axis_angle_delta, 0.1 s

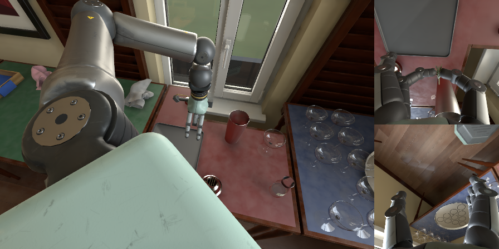R 424 -540 1083, 0 0 -100, 0 100 0, 126, tips 0 -75 145, 23 74 147, 0 74 147, -23 74 147. L 414 393 899, -1 0 -100, 79 61 -1, 6, tips 0 15 129, 23 -84 142, 0 -8 130, -23 -84 142. Base. Head 52 53. Camera 99 58 1485, 37 47 -80, 79 -62 0

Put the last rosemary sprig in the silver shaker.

right position: 0.0 0.0 0.0; rotation: 0.53 -0.85 0.00 0.1
left position: 4.7 -3.4 2.6; rotation: -0.27 0.96 -0.13 0.1; gripper: 0.0; thumb: 0.0 -0.3 -0.2; index: 0.0 0.1 0.0; middle: 0.0 0.4 -0.2; ring: 0.0 0.2 0.1
base: 0.0 0.0 0.0
